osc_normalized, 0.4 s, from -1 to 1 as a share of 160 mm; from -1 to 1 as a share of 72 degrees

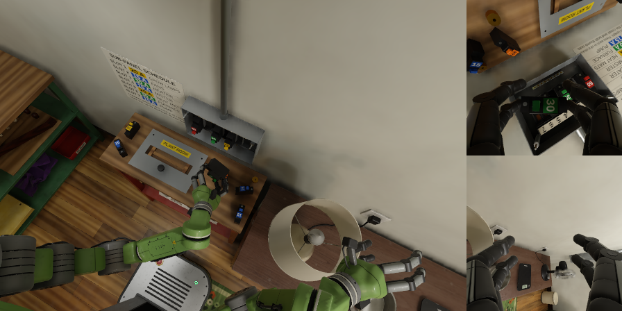R 481 -539 1368, 72 -61 -33, -4 -51 86, 90, tips 18 -53 146, 18 53 147, -18 53 147, -18 -53 147. L 542 -43 1068, 82 27 -50, 4 86 51, 55, tips 18 36 146, 18 -36 146, -18 -43 147, -18 43 147. Base. Camera 296 -211 1972, 36 14 -92, 45 -89 4

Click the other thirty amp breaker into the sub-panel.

[0.000, 0.000, 0.000, 0.000, 0.000, 0.000, -0.44, 0.000, 0.000, 0.000, 0.000, 0.000, 0.000, 0.000, 0.000, 0.000, 0.000, 0.000, 0.000, 0.072, -0.036, 0.046, 0.234, -0.033, -0.026, 0.12, 0.000, 0.000, 0.000, 0.000, 0.000, 0.000, 0.000, 0.000, 0.000, 0.000, 0.000, 0.000, 0.000, 0.000, 0.000]
